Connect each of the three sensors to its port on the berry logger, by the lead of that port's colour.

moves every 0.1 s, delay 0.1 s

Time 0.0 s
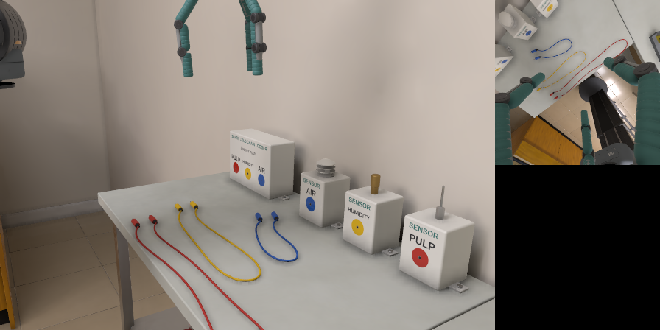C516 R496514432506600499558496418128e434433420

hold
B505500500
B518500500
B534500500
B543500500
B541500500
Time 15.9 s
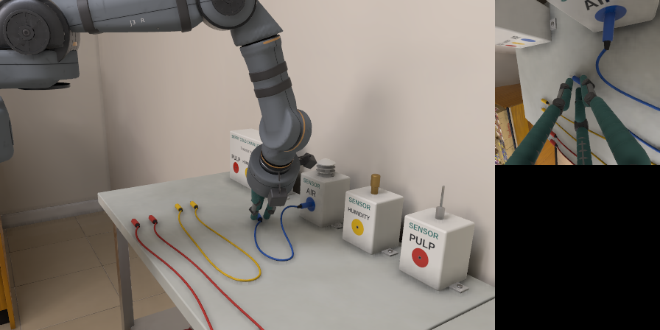C516 R508597485487578562592532479019e493487434

R501503501
hold
hold
hold
R500503500500500500491
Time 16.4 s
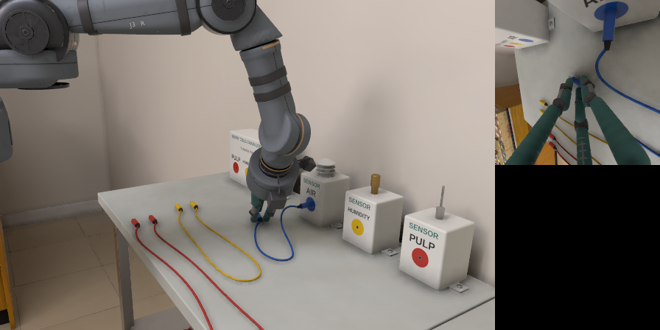C516 R508597485487578562592532479019e493487434

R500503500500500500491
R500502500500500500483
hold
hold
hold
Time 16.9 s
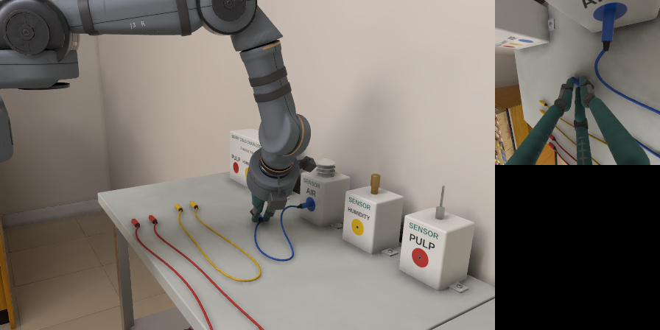C516 R509597485487578562593532479015e493487434

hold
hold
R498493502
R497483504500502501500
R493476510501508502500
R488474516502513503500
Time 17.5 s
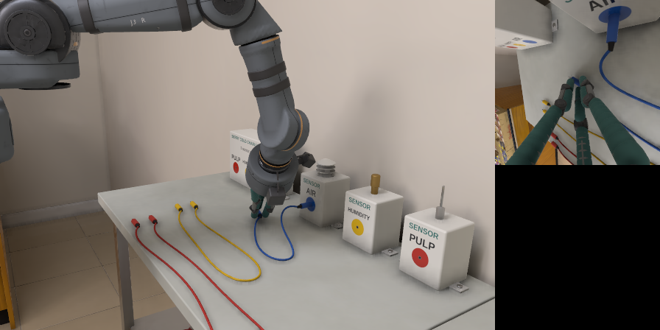C516 R507591487490577563591533474016e491480435

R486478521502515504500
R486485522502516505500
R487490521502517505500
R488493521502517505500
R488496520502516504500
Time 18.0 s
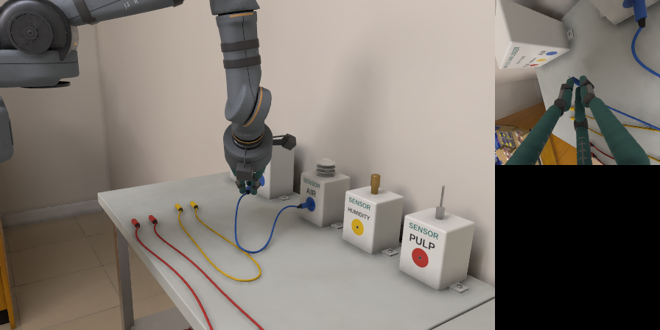C516 R499583498504575566575541449015e484470445

R489498520502516504500
R490500519502517504500
R492501518502517504500
R493502517502517504500
R495503516502517505500
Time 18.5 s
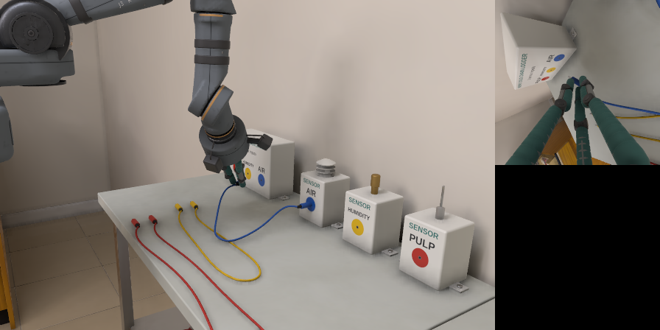C516 R493583508519573565552549430015e476470459

R496504516502517505500
R497505515501517504500
R499506514501516504500
R501506513502516504500
R504506512502516504500
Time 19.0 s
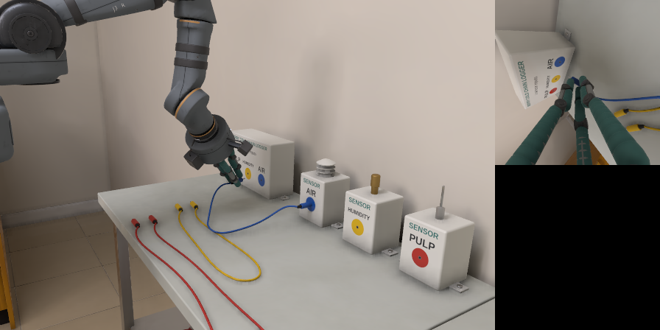C516 R492586516532574560526554420015e468473472

R506506511501515504500
R508505511501512503500
R509504509501508501500
R508503506500504500500
R505501503
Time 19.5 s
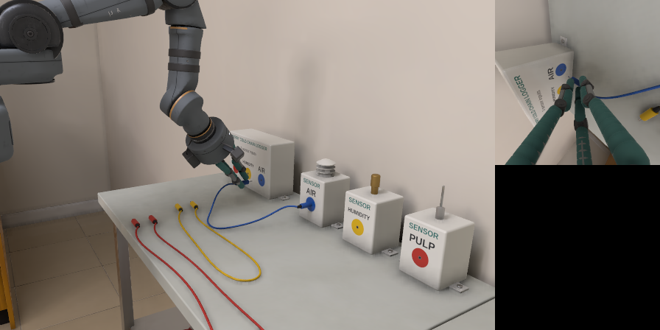C516 R496589521541574553505557418015e464475480

R502500501
hold
hold
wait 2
R504499500500500501500
R507498500500501501500
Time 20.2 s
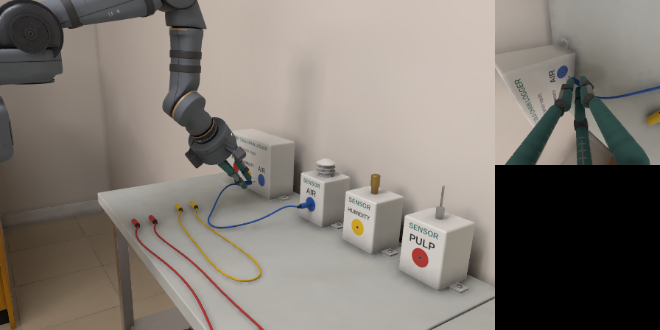C516 R497589522540575553504556417015e464475479

R508498501
R507498502
R506499502
R505500502
R504500502
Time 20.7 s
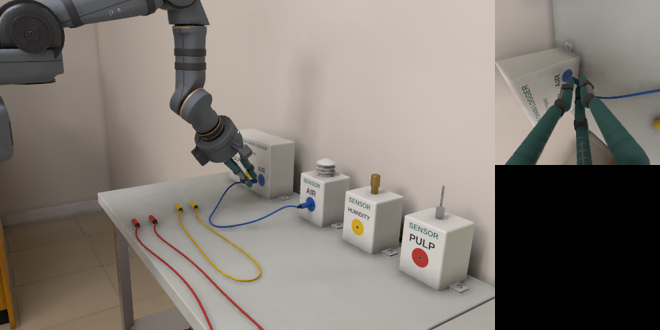C516 R501588523541575553503556417015e464474479

R503500503
R503499502
hold
hold
R505499502
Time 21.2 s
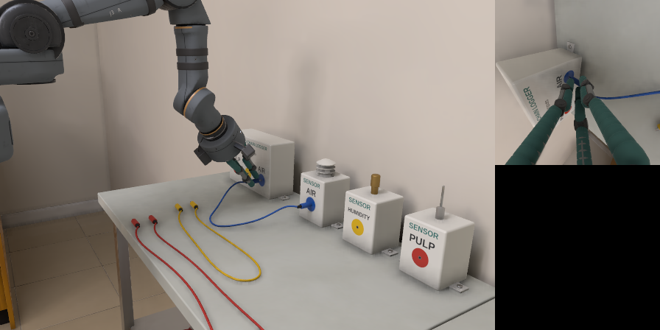C516 R502588524540575553504556417015e464474479

R509499504501501499500
R512498505502502498500
R514498506502502498500
R516497506503502497500
R518497507503503496500
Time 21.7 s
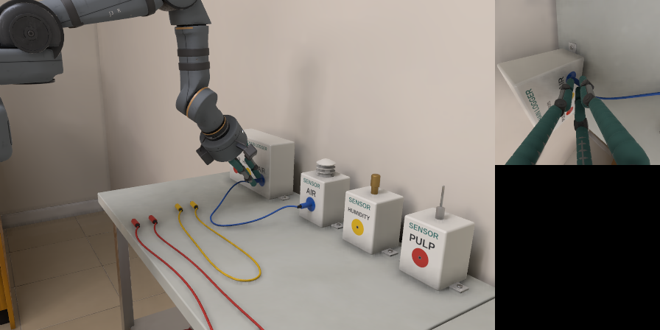C516 R503588525540575553503556417015e465475479

R520496508503503496500
R518496507
R517496505
hold
R517496505503503496500
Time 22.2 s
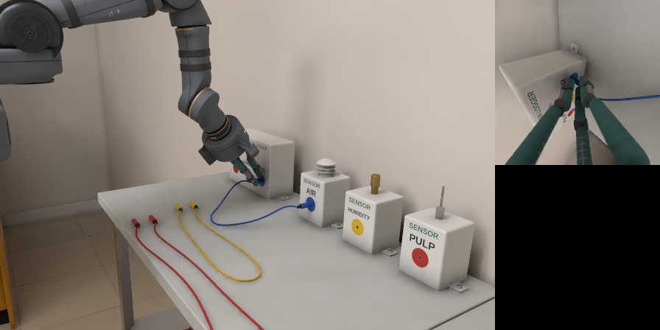C516 R504588525541574553503557418015e465476479

hold
hold
R513497504502502498500
R509498502501501499500
R505499501500500500500
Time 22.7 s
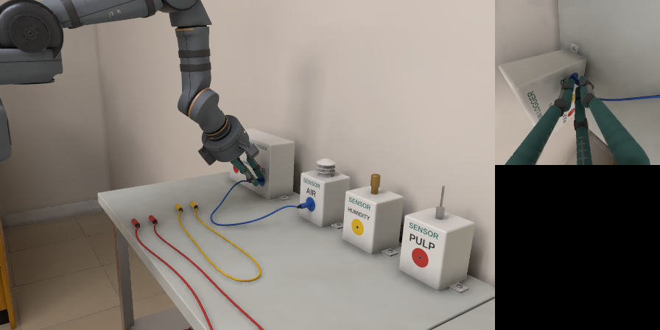C516 R504588525541574553503557418015e465475479

R502500499500500500500
R500500499500500500500
R499500498
hold
hold
R499500498499500501510
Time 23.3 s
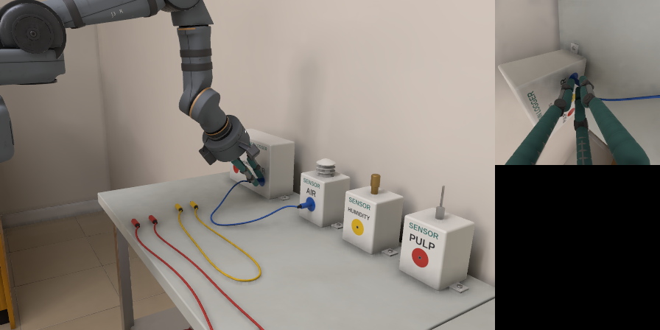C516 R504588525540575553504557418015e465475479

R498500498499500501507
hold
R500500500
R499498498
R495492494500498499500
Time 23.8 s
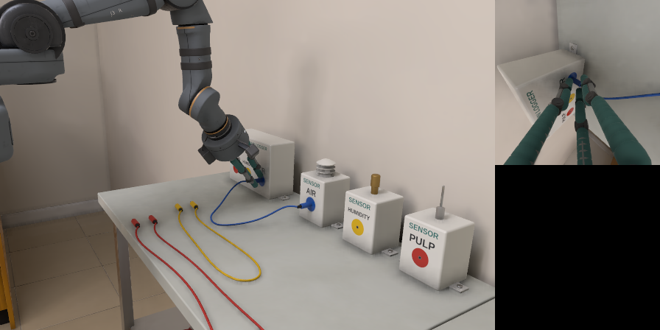C516 R504588525540575552503556417022e465474478

R492488490500494498500
R490488487499489497500
R489489485499485497500
R489491486499483497500
R490494486500482497500
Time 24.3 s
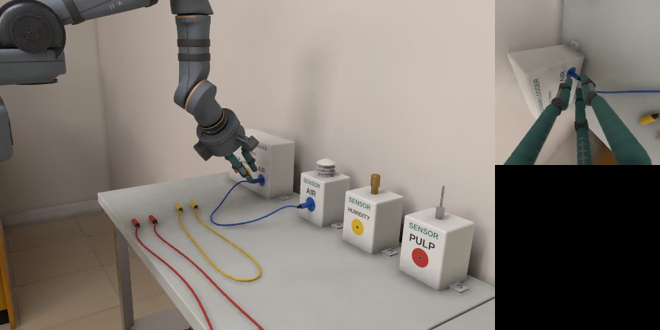C516 R499582518533574558521554419022e468468469

R490495486500483497500
R490496485499483496500
R490497486499483496500
R489498486499482497500
R489499486499482497500
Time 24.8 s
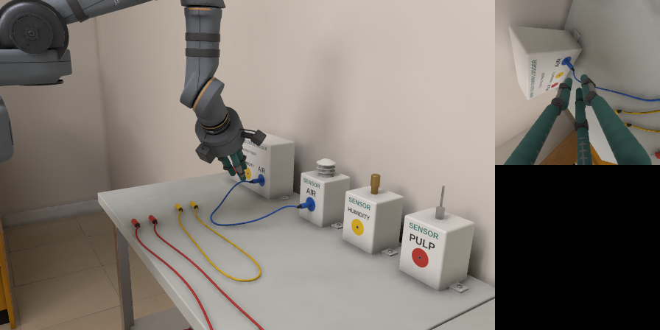C516 R493579510518573566550550430022e475466458

R490499485500483496500
R490500485500483496500
R490501485499483497500
R489501486499483497500
R489501485499483497500
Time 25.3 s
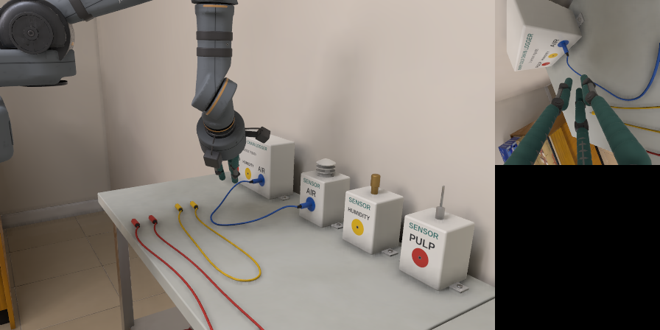C516 R488579502501574568574545450022e480466448

R489502485499483496500
R489503486499483496500
R488505487499483497500
R489506487499483497500
R488507487499483496500
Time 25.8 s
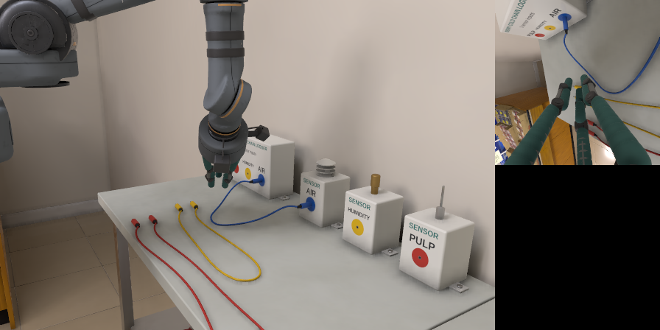C516 R482581494485575564589539476022e484468443

R488508489499484496500
R488510493499484497500
R489512496499486497500
R491513500499490498500
R494510502500494499500
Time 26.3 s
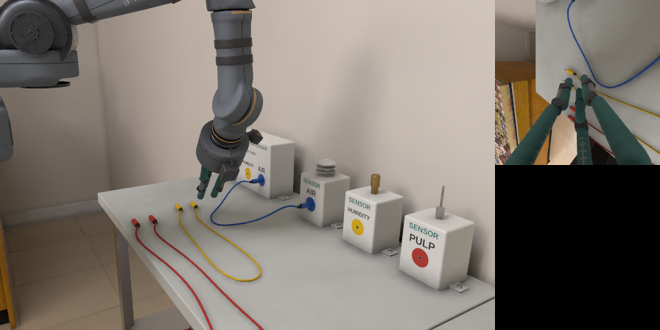C516 R476587489471577556595532504022e486472444

R497506503
R499503502
hold
hold
R500500500
hold
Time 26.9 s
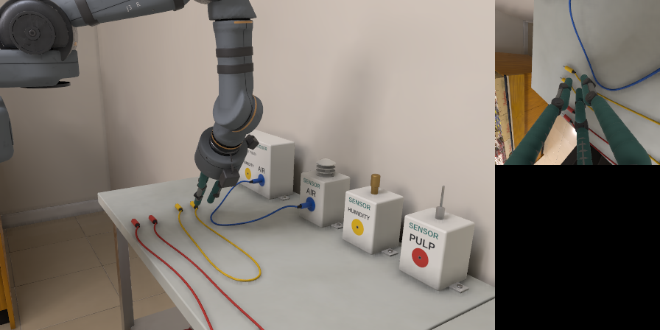C516 R475589490470577556595532506022e486474445

hold
R497502506500500500496
R494504513
R491506520
R490509524499500499500
R490512522
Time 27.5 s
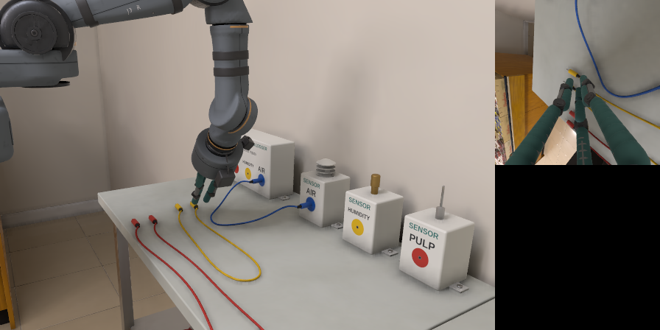C516 R471591498470578556595532506018e483476453

R492513517
R495513511
R498511506
R499507502
R500503500
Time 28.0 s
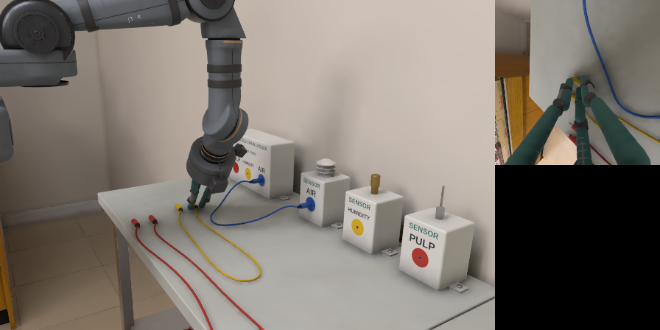C516 R468597504471578555595531506018e482482458

R500502500
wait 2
R500502500500500500491
R500502500500500500491
R500502500500500500483
hold
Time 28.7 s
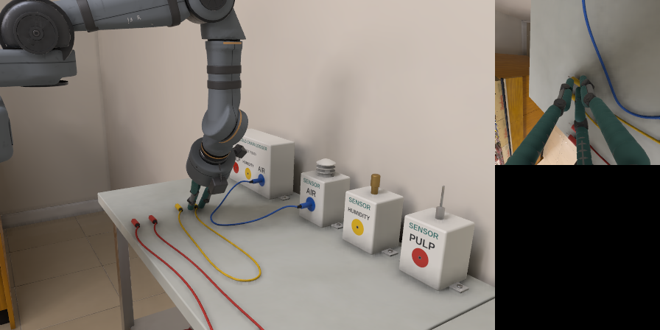C516 R468597503471578556595532506016e482482458

hold
hold
hold
hold
R502492499
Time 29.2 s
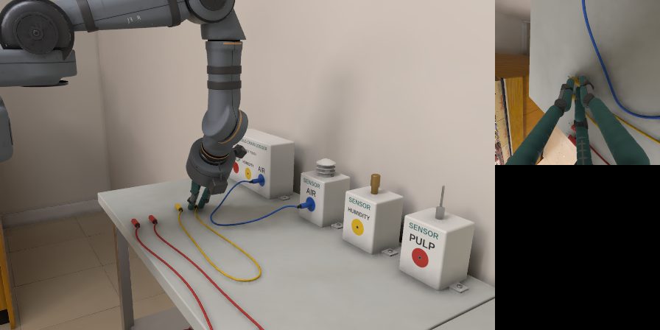C516 R468597503471578556595532506015e482482458

R505483496500501500500
R512475486500506500500
R521471476500511501500
R529475468500514501500
R533482465501515501500
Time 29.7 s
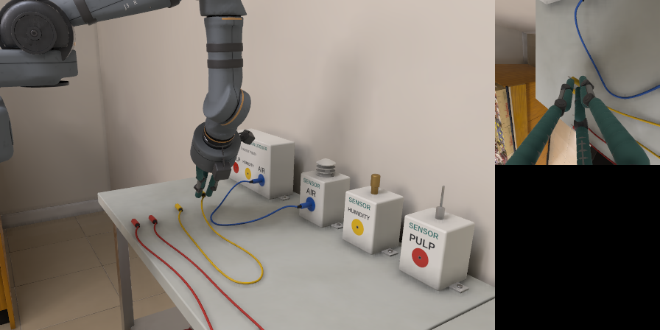C516 R477585494480578559595531491015e483469447

R535488464501516500500
R536491463500516500500
R536494464500517500500
R536497464500518501500
R535499466500518500500
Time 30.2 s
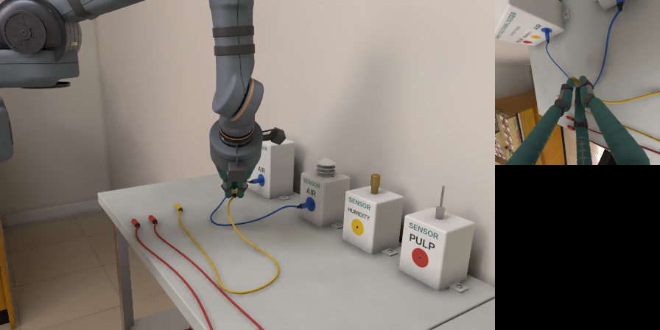C516 R500580473501577563585533459015e486466427

R535500467500518500500
R533501469499517500500
R532502471499517500500
R531503472500518500500
R529504474500518500500
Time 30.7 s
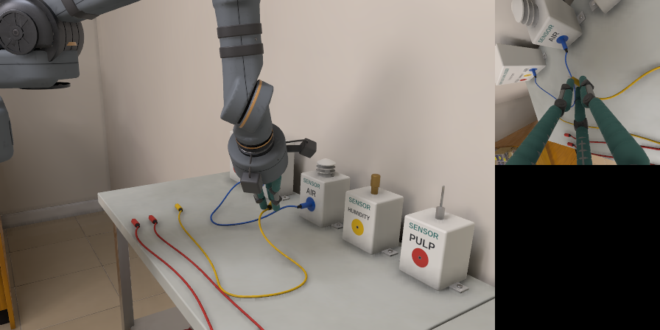C516 R518581457521577560567533433015e487467415

R529505477500518499500
R527505480500518500500
R525506482499518500500e504504498
R525506483499518500500e502504502
R523506486500518500500e500505506
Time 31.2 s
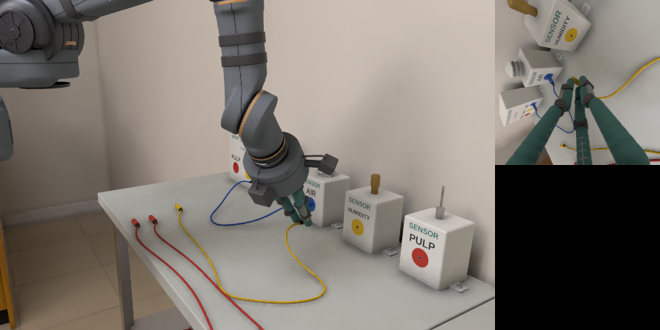C516 R533585447540577549540534415015e489470412

R521507490500518500500
R520507494499517500500
R518506497499516500500
R516505501499512500500
R513504504499508500500
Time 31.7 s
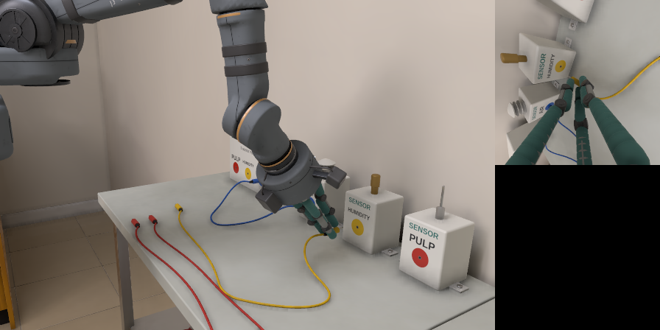C516 R543588445551578536515533407015e489474418

R509502504500504500500
R505500503
hold
hold
R500500500
hold
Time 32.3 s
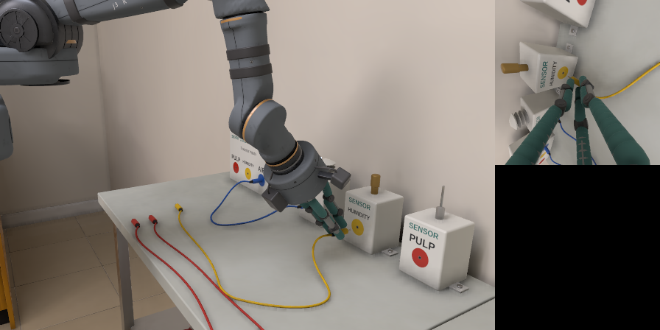C516 R545588446552578535513533407015e489475421

hold
R503499501500501500500
R505498502
R506498504500501500500
R506498503
R505499503
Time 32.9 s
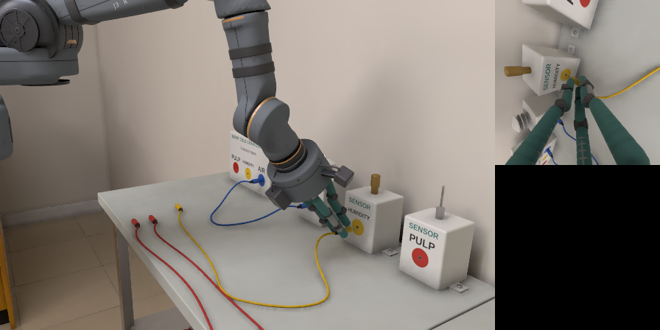C516 R547588447553578534512533406015e489475422

R505500502
R504500503
R504500503
hold
hold
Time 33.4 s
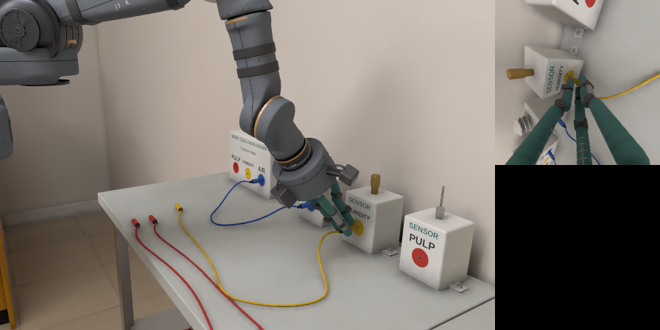C516 R549588449552578534512533406015e489475423

hold
R504499502500501499500
R507499504
R511499506501500498500
R512498507502500497500
R513497507
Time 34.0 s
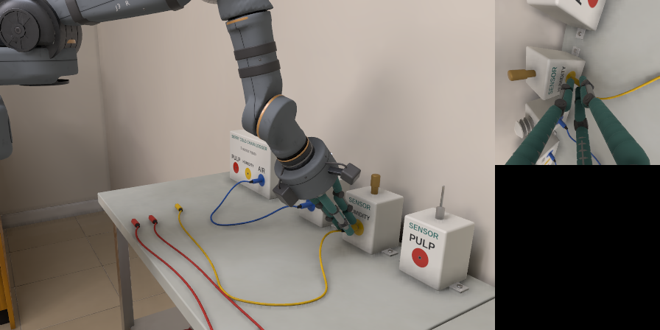C516 R550588449553578534512533406015e490476424

R515497509502500496500
R515497509
R513497508
R513496508
hold
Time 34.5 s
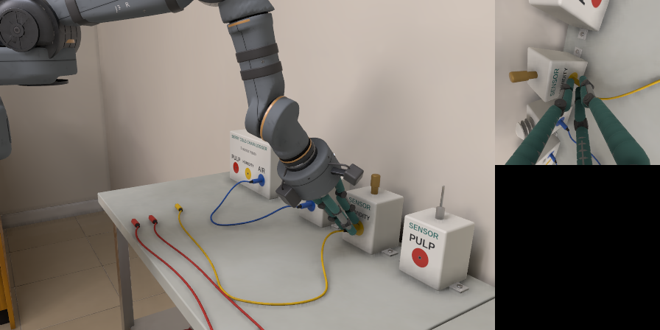C516 R551588450553577535512534407015e490477424

hold
R510497506501500497500
R507498504500500498500
R504499502500500499500
R501499500500500500500
R500500499
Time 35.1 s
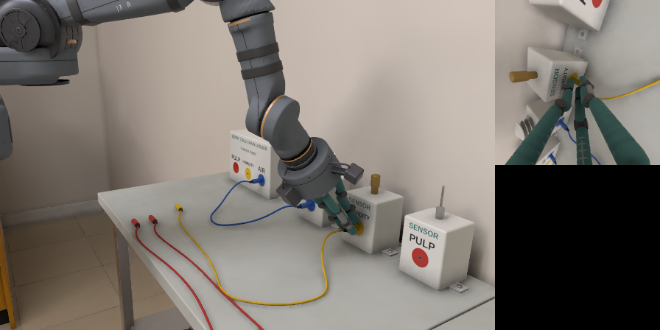C516 R551588450553578534512533406015e490476425

R499500499500500500500
hold
hold
R499500499500500501510
R499500499500500501507
hold
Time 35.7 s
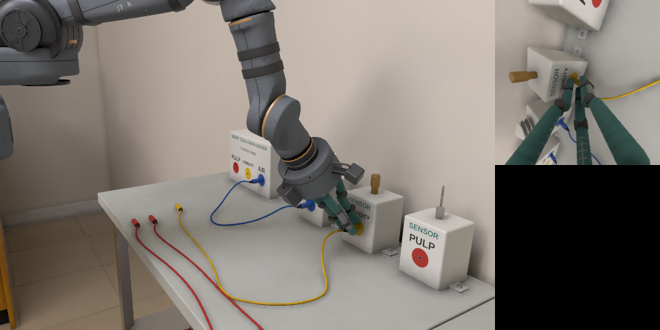C516 R551588450552578534512533406020e490476424

hold
R497497499
R491491497500498499500
R484488497500493499500
R478487500500487500500
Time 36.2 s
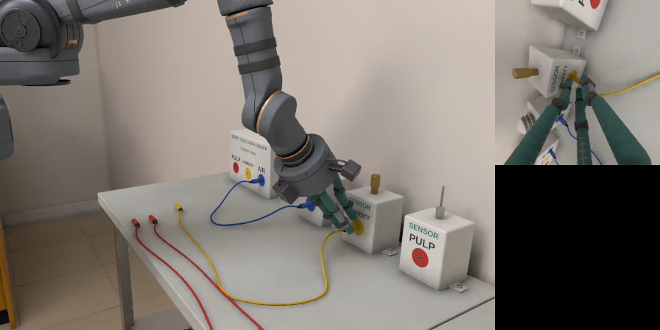C516 R547584449551578536516533407022e488472422

R474489503500484500500
R472491506500482500500
R470494509500481500500
R469495510500480501500
R468496512500480501500
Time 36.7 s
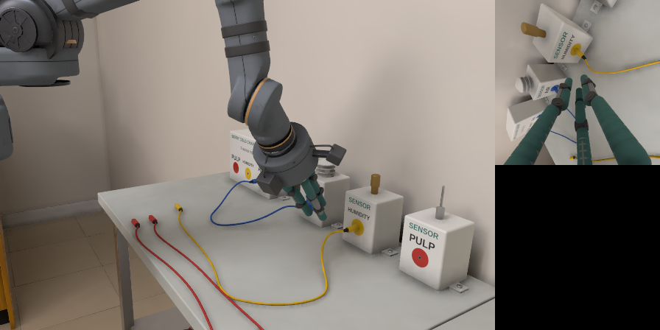C516 R530579452535578552549532419022e487466415

R467497513501481500500
R466499515501481500500
R465499516500481500500
R464500517500481500500
R463501518501481500500
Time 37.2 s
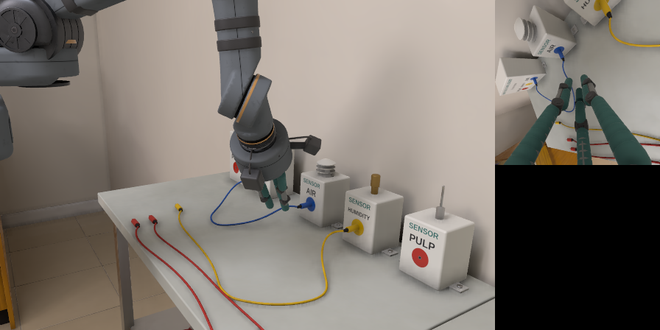C516 R511579460515578561575532441022e487464415

R462502519501481501500
R461503520500481501500
R461503521500481500500
R460504522500481500500
R460506524500481500500
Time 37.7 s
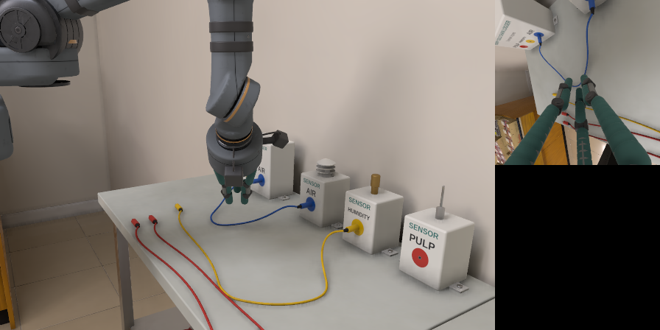C516 R491580470495578563589532468022e487464423

R459507524500481500500
R460509524500482500500
R463512524500482500500
R469513522500485500500
R478513518500489500500
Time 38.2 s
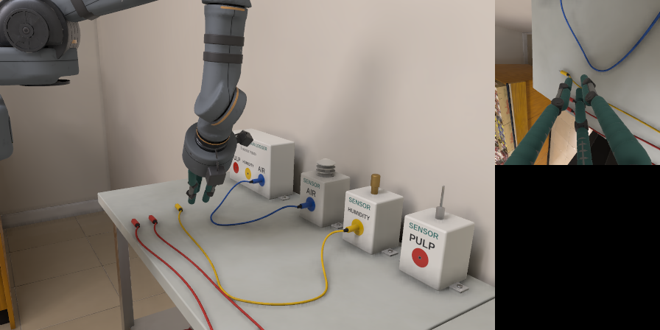C516 R469586483473578557595531502022e486469439

R487510512500493500500
R494506506
R498503502
hold
hold
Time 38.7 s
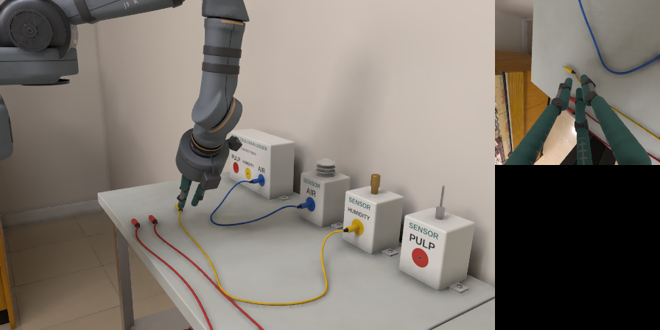C516 R466589486471578556595531506022e486473443

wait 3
R497502507500500500497
R494504514
R491506520
R489509523
R490512521
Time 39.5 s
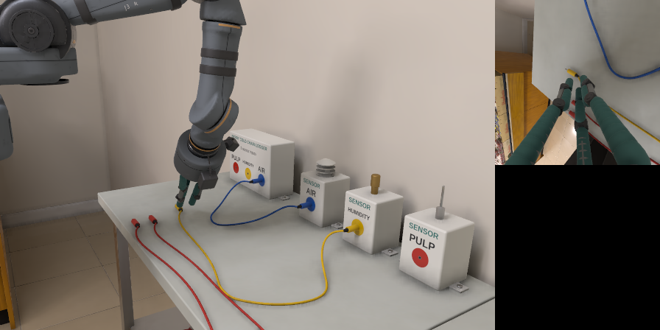C516 R462592494471578556595532506019e483475452

R492513517
R495512511
R497511506
R499507502
R500503501
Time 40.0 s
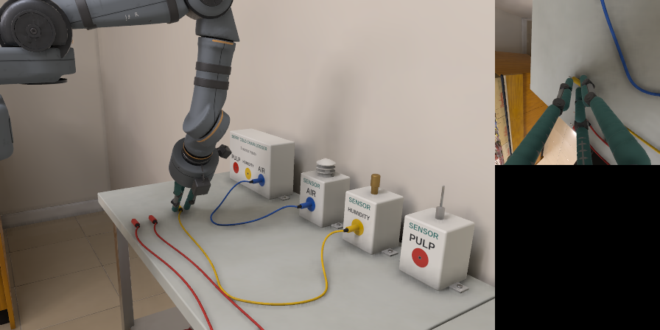C516 R459597499471578556595532506019e482481458

hold
hold
hold
R500503501500500500491
R500503501500500500491
R500503501500500500491
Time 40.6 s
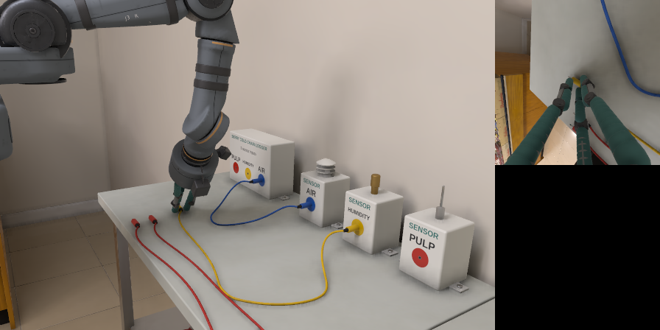C516 R459597499471578556595532506017e482481458

R500502501500500500492
R500502501500500499492
R500502501500500499492
hold
hold
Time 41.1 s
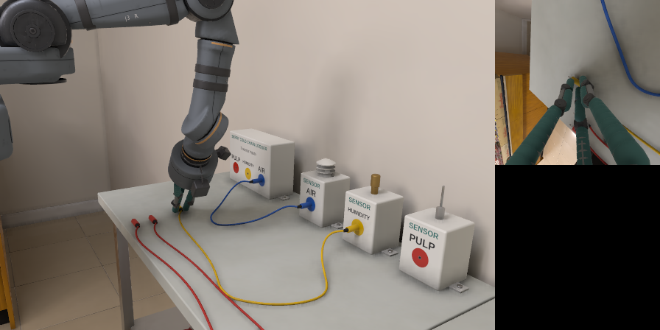C516 R459597499471578556595531505015e482481457

R501493502500501500500
R502484504500502501500
R504477508500507502500
R507475512501513504500
R510479516502516505500
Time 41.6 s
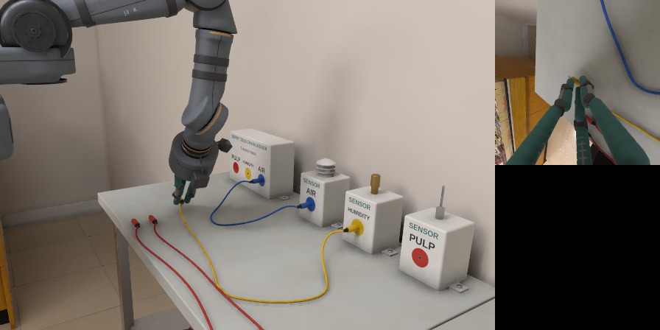C516 R461590502474577558594533497015e479473458

R511485518502516505500
R511490518502517505500
R511493517502517505500
R511495516502517505500
R512496516502517504500
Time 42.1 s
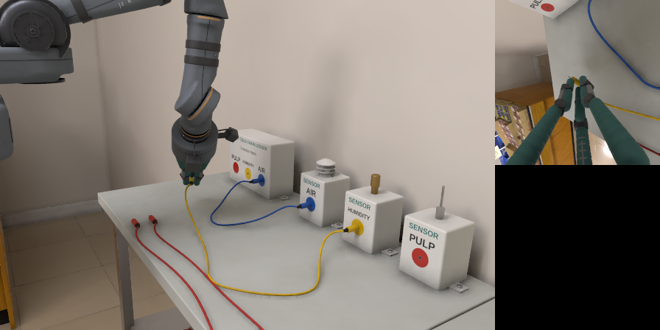C516 R467583512489573567584544467015e475470462

R511498516501517504500
R510499516501517505500
R510500516501517504500
R511501515501517504500
R511502514502517504500
